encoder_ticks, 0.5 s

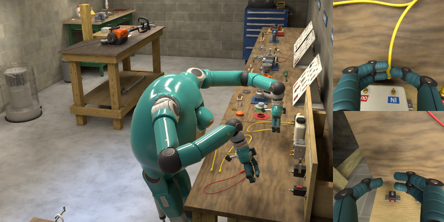R joints 37 78 -17 129 64 -91 -39, 438 -346 105, 41 -10 -90, 2 99 -10, 21, tips 0 -20 129, 12 18 130, -12 18 130. L joints 78 56 -56 98 84 -91 -38, 501 177 83, 6 -7 -100, 8 99 -7, 2, tips 0 11 128, 12 -8 130, -12 -9 130. Torso joints 471. Base. Camera 520 -1679 954, -30 88 -38, 95 31 -3
2472,2932,1853,3512,2772,1007,1604,21,0,-20,129,12,18,130,-12,18,130,2937,2689,1413,3169,2999,1007,1621,2,0,11,128,12,-8,130,-12,-9,130,471,0,0,2048

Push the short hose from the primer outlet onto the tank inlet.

2472,2932,1853,3512,2772,1008,1603,21,0,-20,129,12,18,130,-12,18,130,2961,2630,1403,2987,3038,974,1561,0,0,-1,121,12,2,124,-12,1,124,471,0,0,2048
